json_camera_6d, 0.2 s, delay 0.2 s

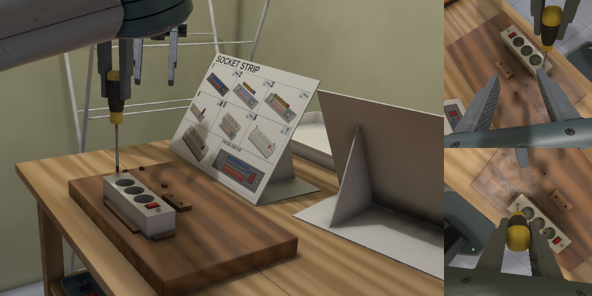R -199 -106 937, -5 94 32, 93 16 -33, 29. L -139 -145 1027, 1 92 -38, -100 -2 -8, 56. Base. Camera 463, 5 -95 -32
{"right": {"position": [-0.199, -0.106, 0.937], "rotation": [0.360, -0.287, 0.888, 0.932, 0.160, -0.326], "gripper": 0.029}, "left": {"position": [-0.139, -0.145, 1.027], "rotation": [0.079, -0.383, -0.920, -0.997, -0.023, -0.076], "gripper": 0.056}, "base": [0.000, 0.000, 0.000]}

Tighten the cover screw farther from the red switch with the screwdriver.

{"right": {"position": [-0.200, -0.100, 0.940], "rotation": [0.391, -0.284, 0.876, 0.920, 0.161, -0.358], "gripper": 0.019}, "left": {"position": [-0.139, -0.145, 1.027], "rotation": [0.079, -0.382, -0.921, -0.997, -0.023, -0.076], "gripper": 0.056}, "base": [0.000, 0.000, 0.000]}
